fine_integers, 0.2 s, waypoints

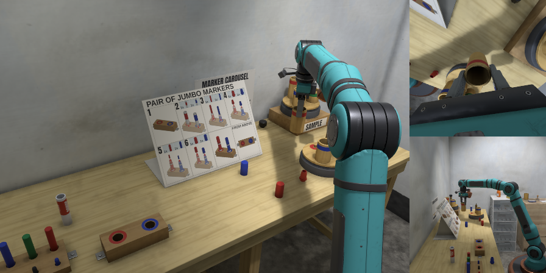R 703 -504 967, 0 0 -100, 64 -77 0, 53. Camera -35 424 1483, 73 -48 -49, -55 -83 0
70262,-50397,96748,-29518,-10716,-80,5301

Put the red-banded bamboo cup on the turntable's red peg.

61628,-50951,97720,-29518,-10763,47,4325
